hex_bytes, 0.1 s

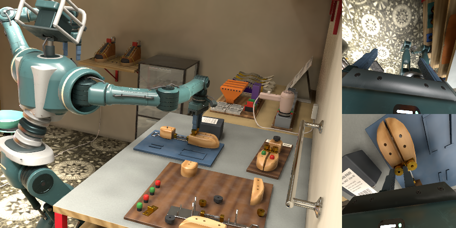R 164 639 1716, 0 100 0, -54 0 -84, 23. L -473 412 2006, 0 100 0, 70 0 -72, 110. Base. Camera 728, 2 32 95, 100 -7 0

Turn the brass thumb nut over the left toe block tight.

800800800802800A89D4B800800800800800800000800800800
